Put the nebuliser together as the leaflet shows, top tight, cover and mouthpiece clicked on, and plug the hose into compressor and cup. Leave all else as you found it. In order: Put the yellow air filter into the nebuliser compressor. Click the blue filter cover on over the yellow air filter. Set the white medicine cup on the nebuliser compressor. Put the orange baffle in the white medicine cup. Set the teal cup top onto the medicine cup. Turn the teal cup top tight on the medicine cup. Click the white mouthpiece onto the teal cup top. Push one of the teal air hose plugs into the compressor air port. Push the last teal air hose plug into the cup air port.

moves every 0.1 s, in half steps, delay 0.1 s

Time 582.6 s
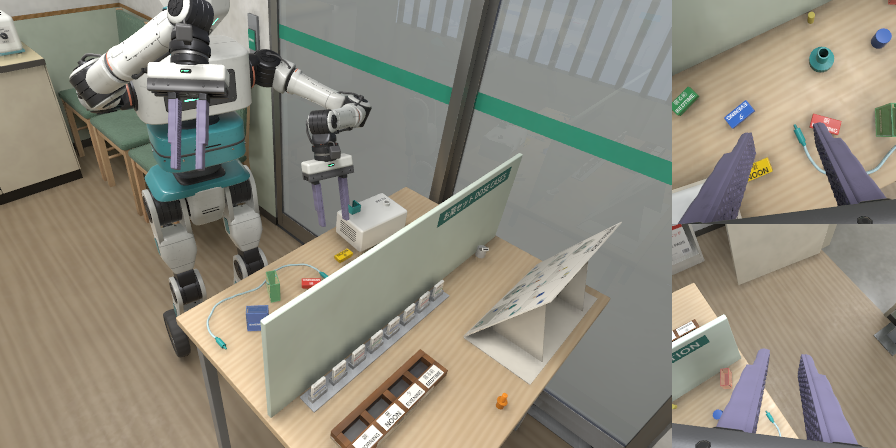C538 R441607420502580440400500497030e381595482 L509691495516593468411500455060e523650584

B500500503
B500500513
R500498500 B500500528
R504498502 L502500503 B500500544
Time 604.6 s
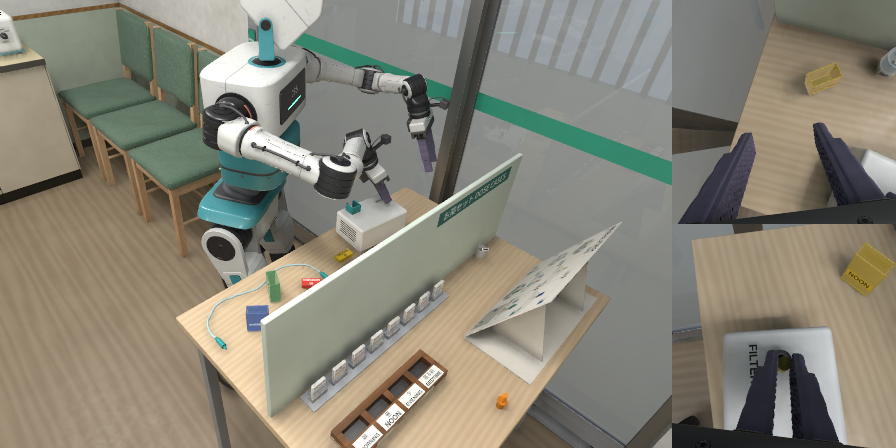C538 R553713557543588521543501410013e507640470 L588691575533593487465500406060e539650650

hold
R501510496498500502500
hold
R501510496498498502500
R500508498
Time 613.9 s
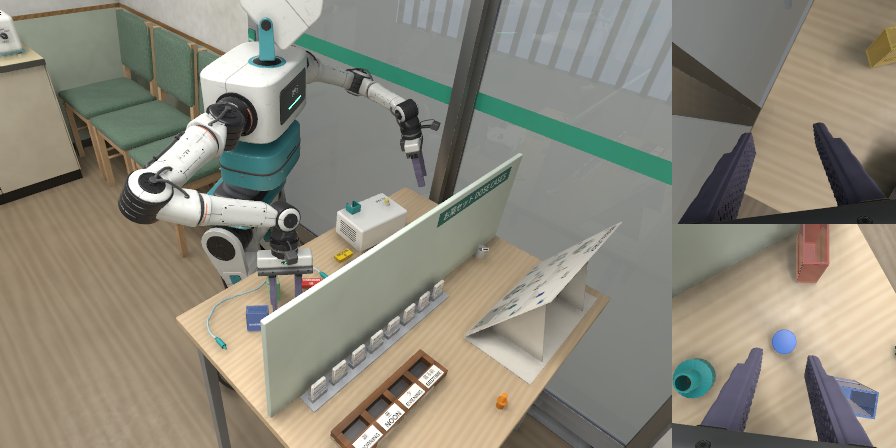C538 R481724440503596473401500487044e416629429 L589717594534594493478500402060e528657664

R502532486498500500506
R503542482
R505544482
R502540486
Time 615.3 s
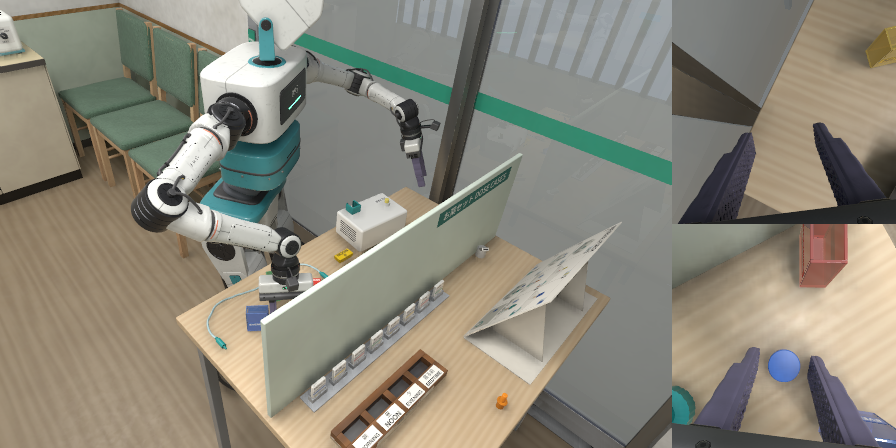C538 R481740434503596472401500487050e422633428 L589717594534594493478500402060e528657664

hold
hold
hold
R502496500
R505476505500496500500
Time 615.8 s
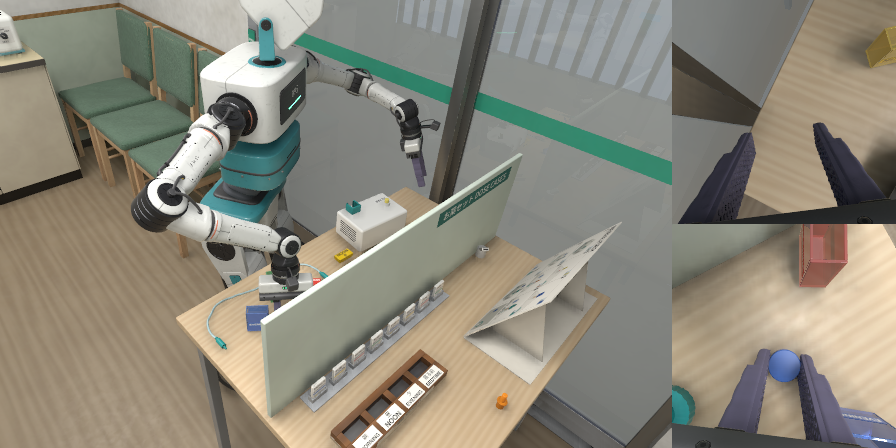C538 R481740434503596472401500487029e422633428 L589717594534594493478500402060e528657664

R510456516500492500500
R524444540500482500500
R541442565500470500500
R549448580500464500500
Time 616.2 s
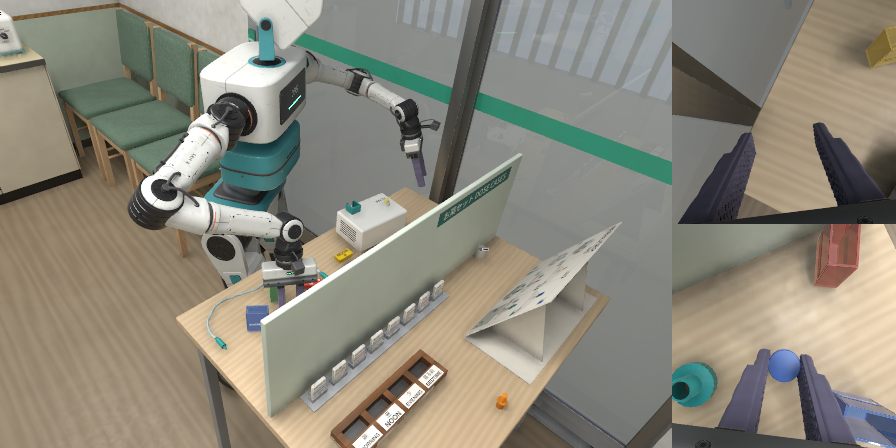C538 R485730440506596473403500477029e421631428 L589717594534594493478500402060e528657664

R552454585500460500500e554512490
R554456587500460500500e568506490
R554456587500460500500e579508496
R552458588500460500500
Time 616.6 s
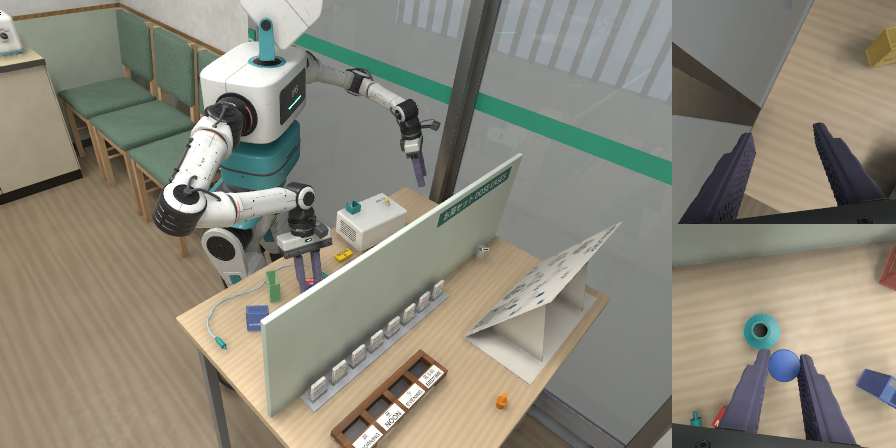C538 R495720457514596475412500453029e432633427 L589717594534594493478500402060e528657664

R552458588502460500500
R554456589502458500500
R553458591500460500500
R553464593500460500500e603492525
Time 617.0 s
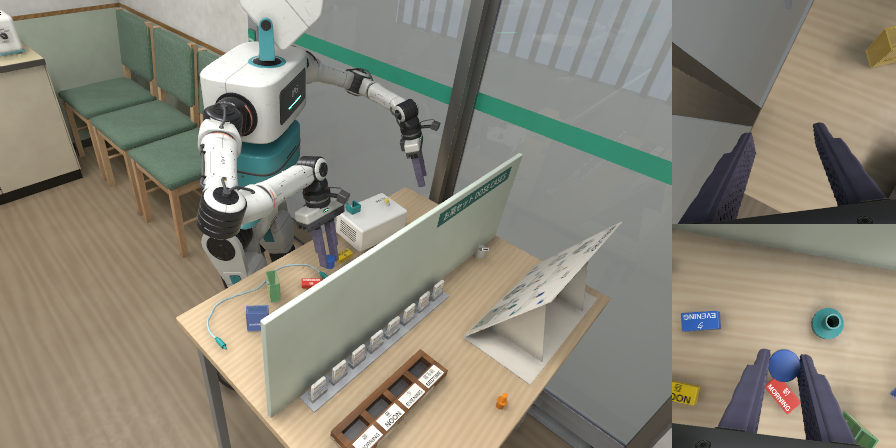C538 R508710479521596481433500425029e451635428 L589717594534594493478500402060e528657664

R555470593500458500500e600490533
R557478595502458500500e597492543
R557486595502460498500e590494548
R557490595500458498500
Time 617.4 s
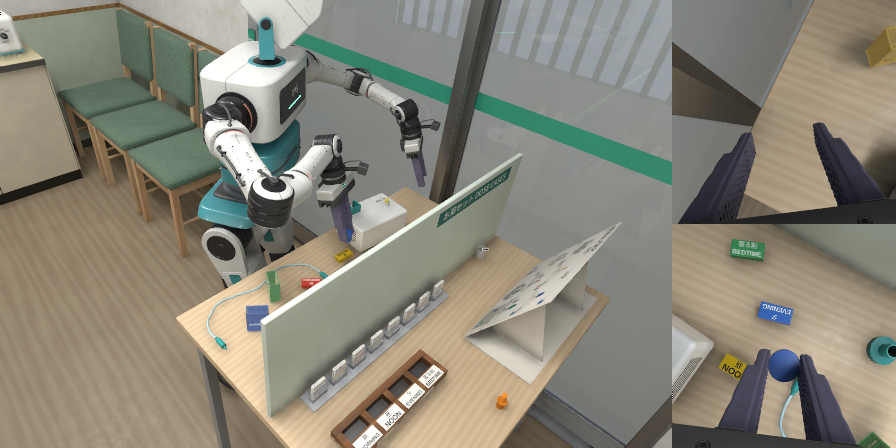C538 R518704497525596487456499410029e474634436 L589717594534594493478500402060e528657664

R556494597500458498500
R556498599502460500500
R554502599502460500500
R554506597502458498500
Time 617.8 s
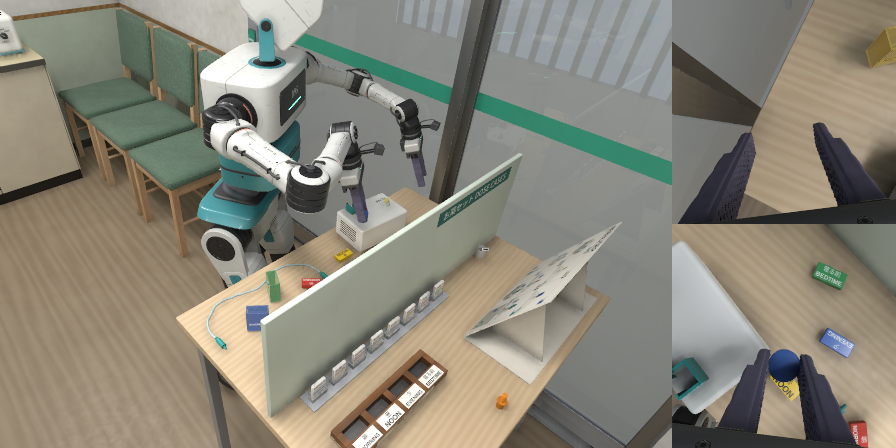C538 R532703521527596496489499401029e492633449 L589717594534594493478500402060e528658664

R554506597500458498500e551498564
R556506597500460498500
R555506595502460498500
R551510590502462498500
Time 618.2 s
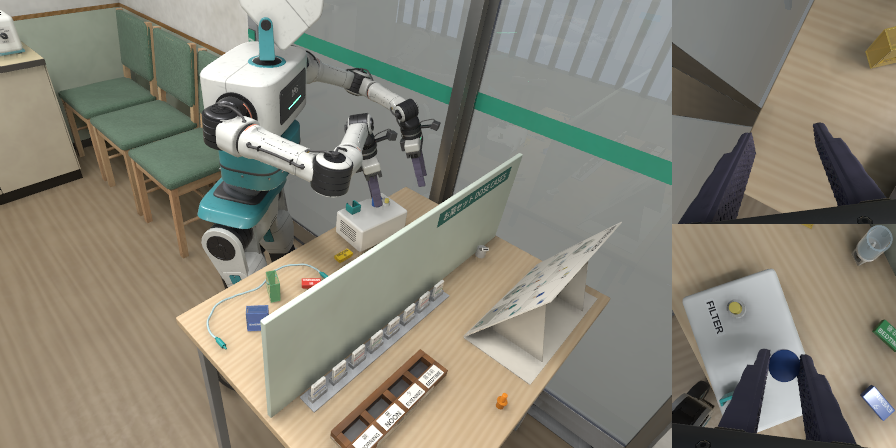C538 R544704542527596505521499402029e505634465 L589717594534594493478500402060e528657664

R549510582502466498500
R534520558500476498500
R518528531500486498500
R508520511
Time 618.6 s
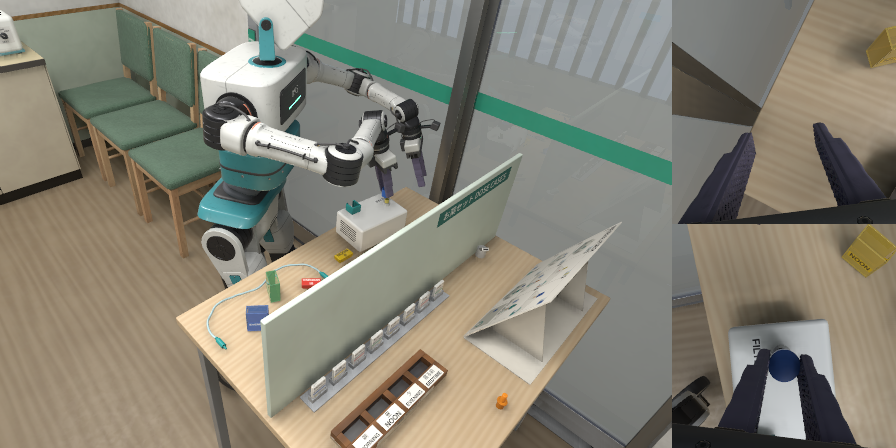C538 R552708558526596511542499409029e511636478 L589717594534594493478500402060e528657664

R504506501
hold
hold
hold
R502504498
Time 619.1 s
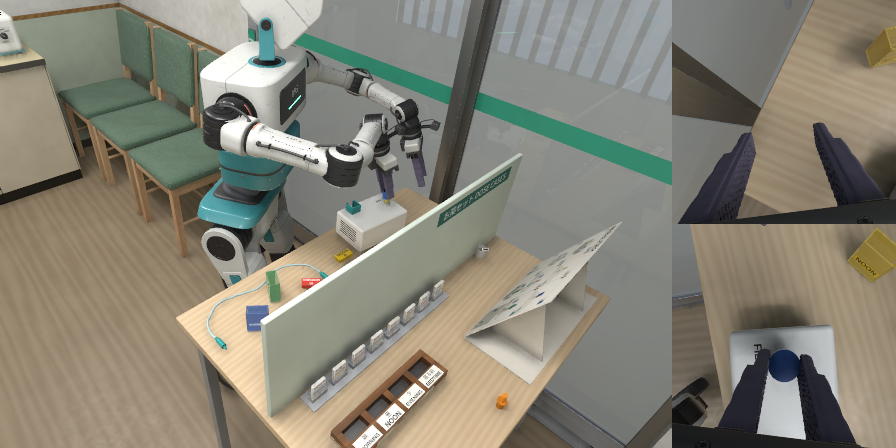C538 R553709558526596512543499410029e511637480 L589717594534594493478500402060e528657664

R503510496
R502512498
R502510498
R500510500
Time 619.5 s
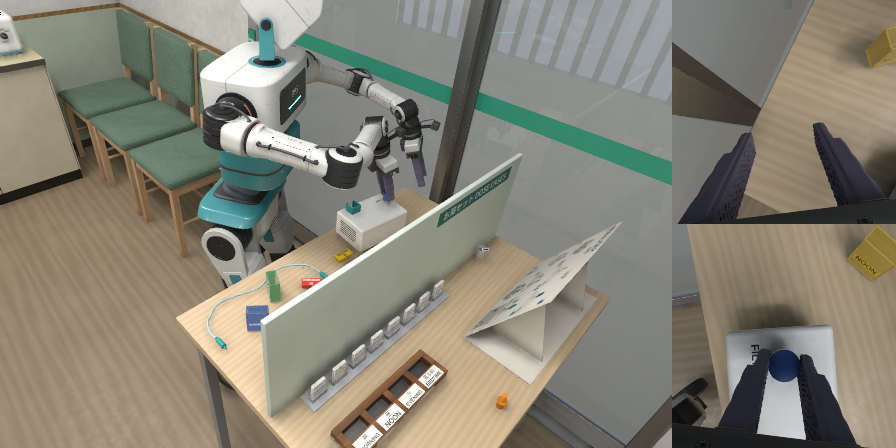C538 R554711558526596512543499409029e511638479 L589717594534594493478500402060e528657664

R498512500
R500512500
R500512500
R500512500
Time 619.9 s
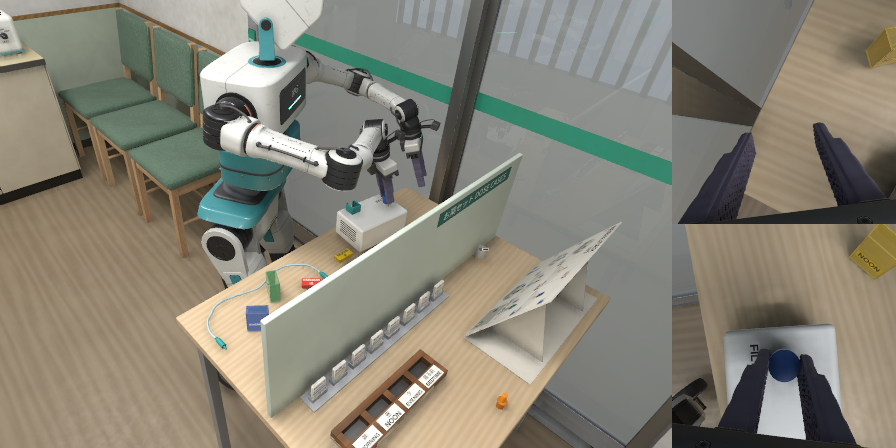C538 R553713558526596512543499409029e511640480 L589717594534594493478500402060e528657664

R500510500
R500510500
R500512500
R498512498500500502500
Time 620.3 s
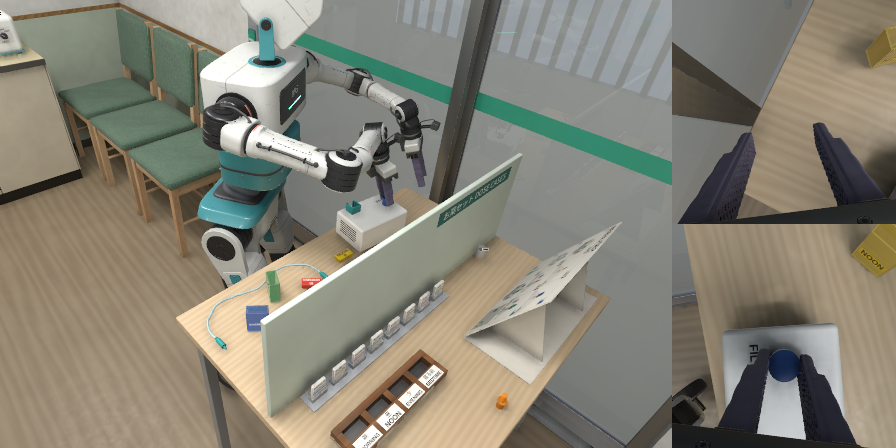C538 R553716558526596512543499410029e511641480 L589717594534594493478500402060e528657664

R499512496
R497518493498500502500
R497522493
R497526492495500503500
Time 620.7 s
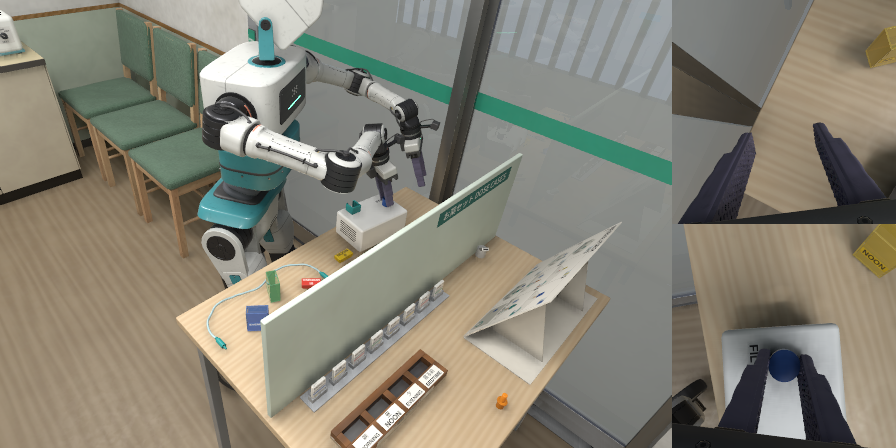C538 R553716558526596512543500410029e511641480 L588717594534594493478500402060e528657664

R496530489
R502502500500500500500
R500502498497500504500
hold
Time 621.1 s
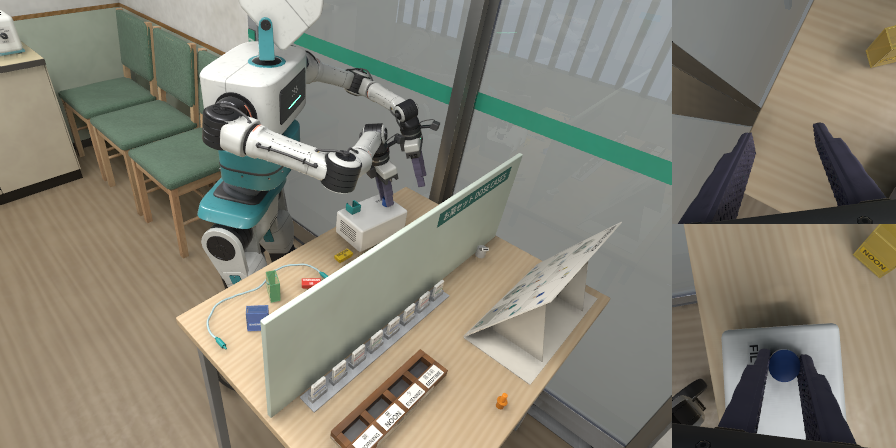C538 R553716558526596512543500410029e511641480 L589718594534594493478500402060e528657664

hold
hold
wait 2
R498500498496500501500
R500498498
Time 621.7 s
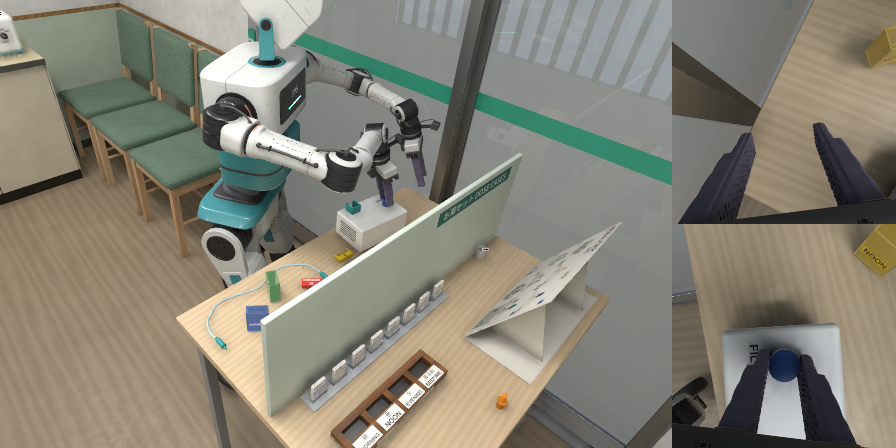C538 R553716558525596512543500410029e511641480 L589717594534594493478500402060e528657664

R500496500
R500494500498500500500
hold
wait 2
R500500500500500500500
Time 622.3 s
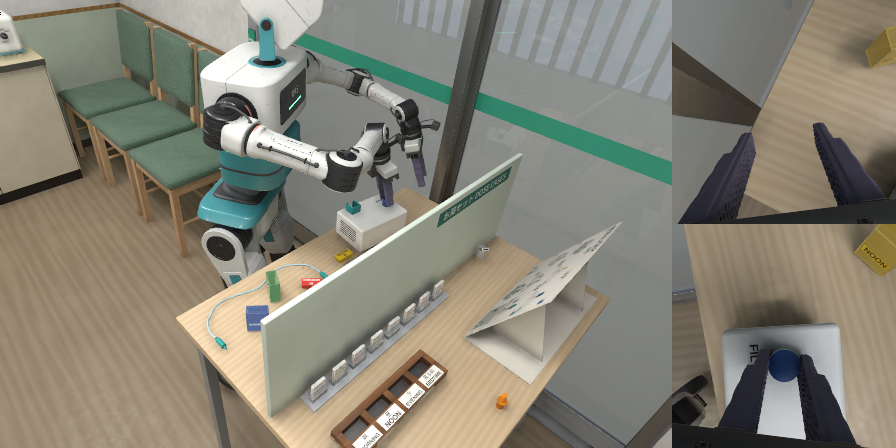C538 R553716558524596511543500410029e511641480 L589717594534594493478500402060e528657664

hold
hold
hold
R500500500500500500515
hold
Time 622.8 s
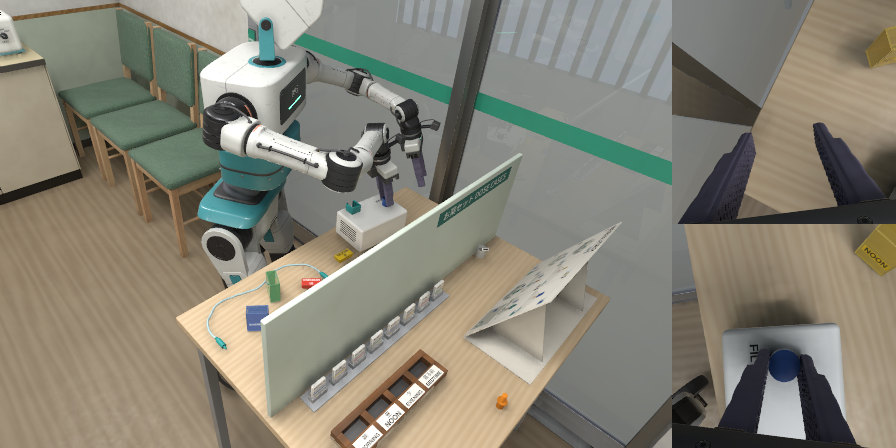C538 R553716558524596512543500410029e511641480 L589717594534594493478500402060e528657664

hold
hold
hold
hold
R496490497498500500500 L501500494
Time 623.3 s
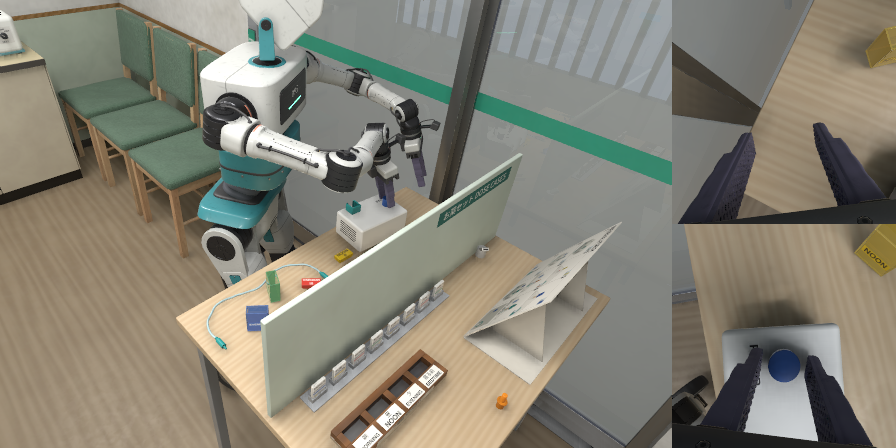C538 R553716558524596512543500410044e511641480 L589717594534594493478500402060e528657664

R493468491498502500500 L501500478500504500500
R487446476 L500498456500508500503
R479434452500504500500 L502498430500514498500
R469434435500506500500 L505498410500516498506
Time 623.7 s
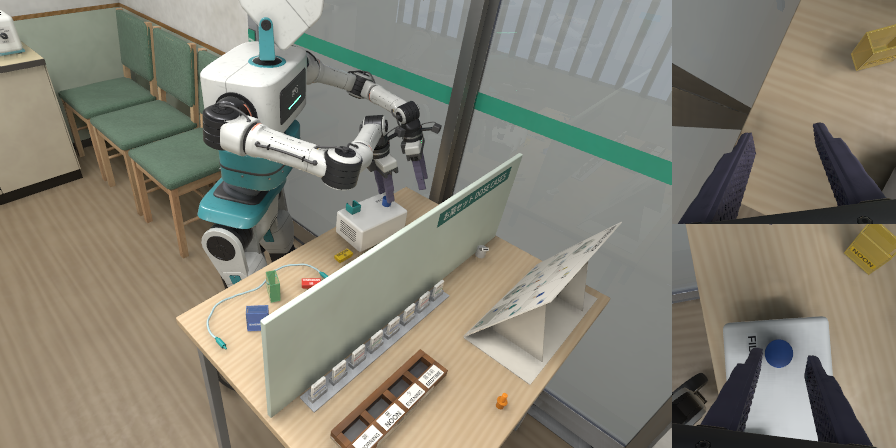C538 R551708554525596511542499409044e510638478 L589717587534594491474500403061e530658660

R465438422500506498500 L505498400498518500500
R464446416500506500500 L503496397498520500500
R461458409500506500500 L503496395498520498500
R459468407500506500497 L503498395498518498505
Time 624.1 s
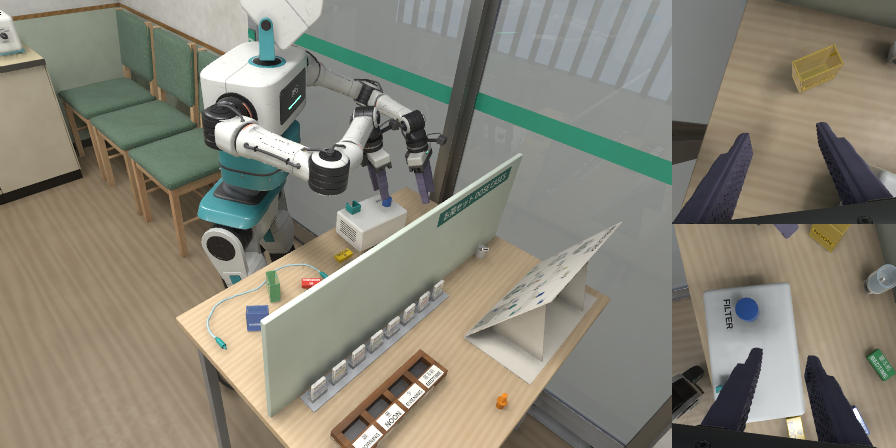C538 R544695537527596510538499407044e503631462 L590717565532594486461500408066e536661645

R458476403500506500497 L503498397500518498500
R458482403500506502500 L503496397498520498500
R456488401498506502500e411490428 L503496395498520498500
R456490401498506500500e402490435 L505498400498518498504
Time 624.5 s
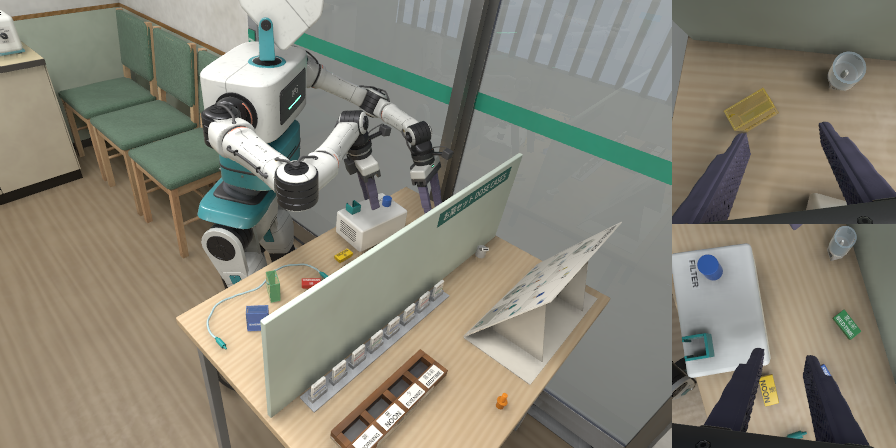C538 R535690516527596509534499406041e487628444 L591716543531593481448500415071e541661627

R458492403500508500500e397494444 L504496406498516498500
R458492403500508500500 L502500419498514498500
R458490403500506500500 L502498442498512498500
R456490403500506500500 L501498466
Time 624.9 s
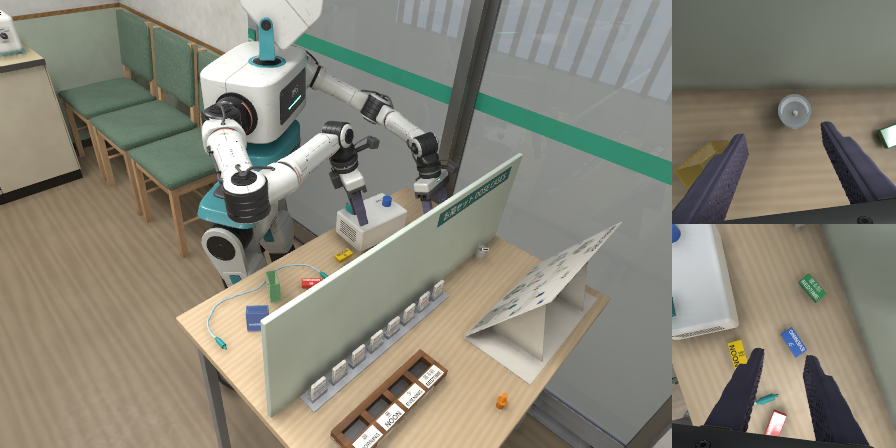C538 R526688494529595508529499404041e464627431 L591716524529593477438500421075e542658609

R456488403498506500500 L500498486498502500500
R458486401498506500500
R458484401500506502500
R458484403500506500500 L500500500500500500500
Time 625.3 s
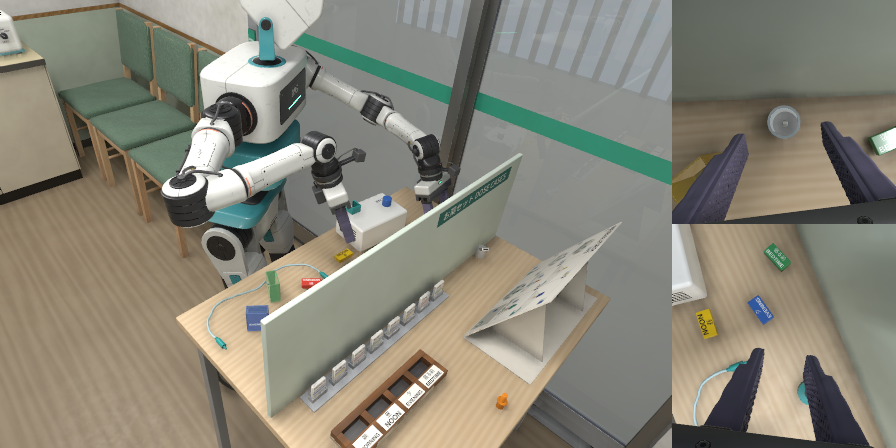C538 R516685473530595507525499403041e437627426 L591716521529593476437500423075e541658605

R459482407500506500500
R464482416498506500500
R473484435498506500500
R482488459
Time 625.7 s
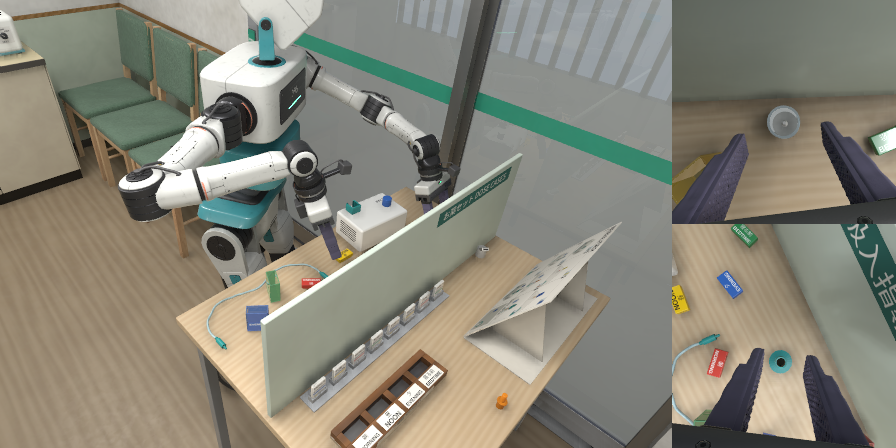C538 R508681454531595505520499402041e417627429 L591716521529593476437500423075e541658605

R491494480
hold
hold
hold
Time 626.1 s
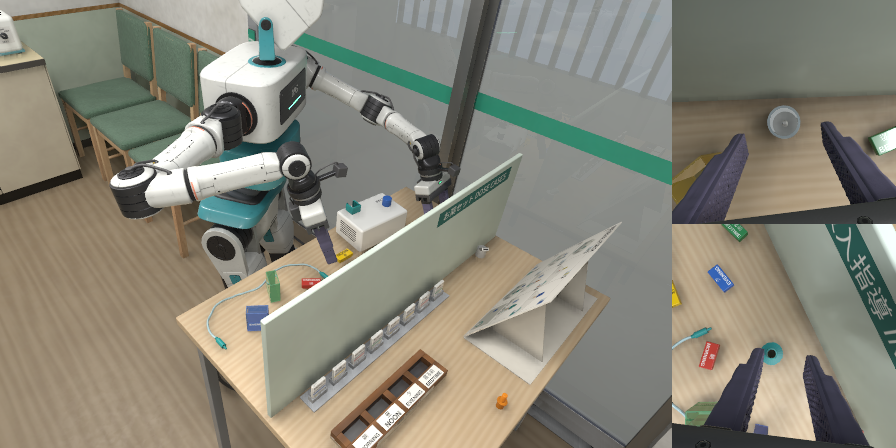C538 R506680450531595505519499402041e413627430 L591716521529593476437500423075e541658605

hold
L505518495
L509536491
L512544490
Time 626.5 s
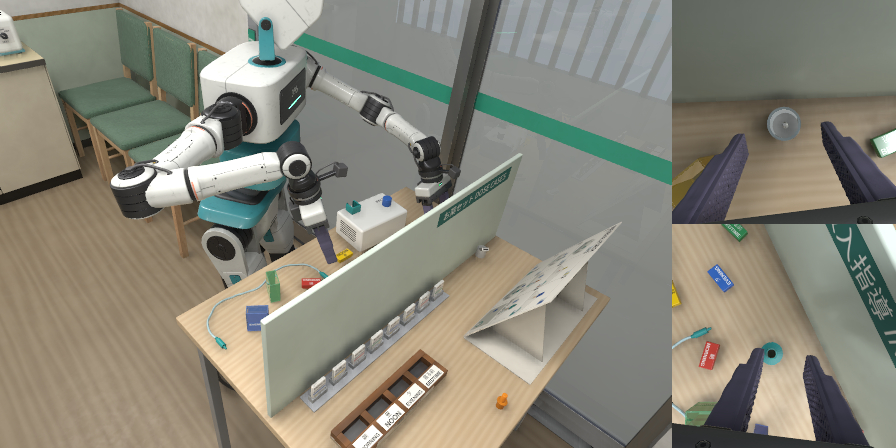C538 R506680450531595505519499402041e413627430 L592718520529593476437500423075e541658605

L512540490
L509536491
L509532493
L509528491
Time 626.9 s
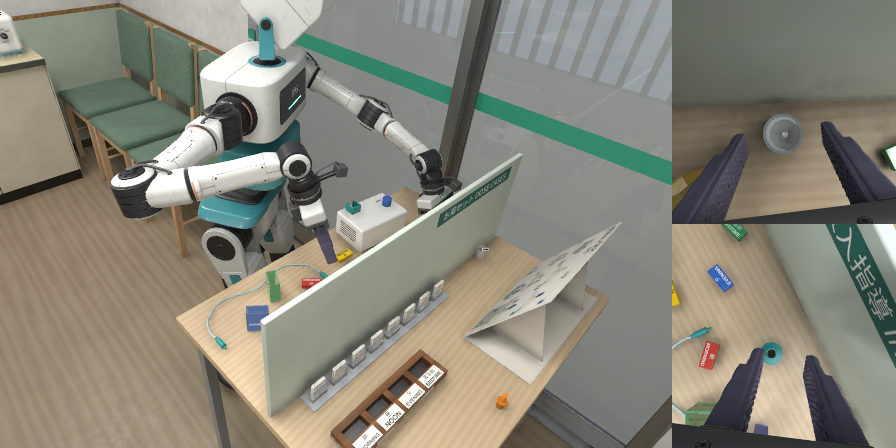C538 R506680450531595505519499402041e413627430 L595727518529593476437500423075e539660600

L509526493
L505516495
hold
hold
